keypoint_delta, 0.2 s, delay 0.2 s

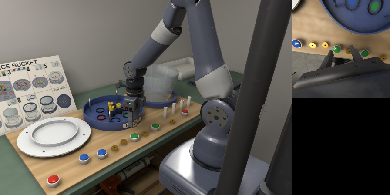R -31 491 821, 0 100 0, 34 0 94, 55. Base. Camera 583, 2 42 91, 100 -4 0

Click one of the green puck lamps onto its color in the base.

R508521471502501500496501502 B500500500
